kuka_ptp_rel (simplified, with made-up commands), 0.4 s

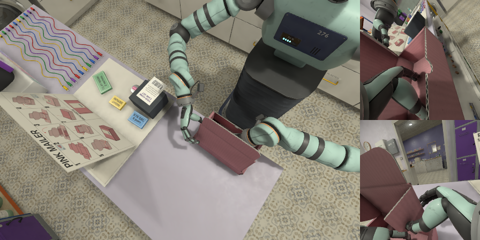R joints 43 50 -27 108 78 -48 79, 561 -102 973, 2 87 -50, 100 -2 1, 47, tips 13 8 105, 17 68 106, 3 67 105. L joints 72 39 -66 103 69 -69 42, 510 -6 863, 13 7 -99, -55 83 -2, 81, tips 13 8 102, 18 -89 104, 4 -90 105. Torso joints 211. Base. Camera 698 -23 1591, -21 -26 -94, -61 79 -9

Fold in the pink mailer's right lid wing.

R: PTP_REL {A1 2.43, A2 -1.34, A3 -0.80, A4 -1.90, A5 -0.19, A6 -0.85, A7 0.65}
R: GRIP(40.1)
R: SET_thumb({thumb_x -0.5, thumb_y -4.7, thumb_z -0.8})
R: SET_index({index_x 0.0, index_y -7.1, index_z 0.0})
R: SET_middle({middle_x 0.1, middle_y -5.7, middle_z 0.0})
